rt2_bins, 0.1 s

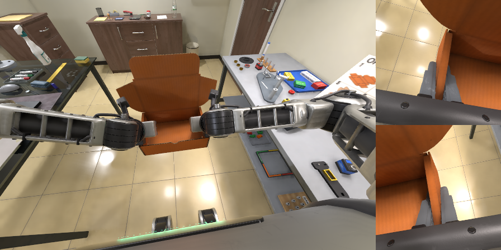R 422 -108 105, 64 0 -77, 1 -100 0, 9. L 422 112 106, 65 1 -76, 1 -100 0, 9. Base. Head -8 52. Camera 114 -10 492, 62 -9 -78, -14 -99 0

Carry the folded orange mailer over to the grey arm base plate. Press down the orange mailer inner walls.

0 128 128 128 128 128 128 255 128 128 128 128 128 128 254 146 128 128 128 128
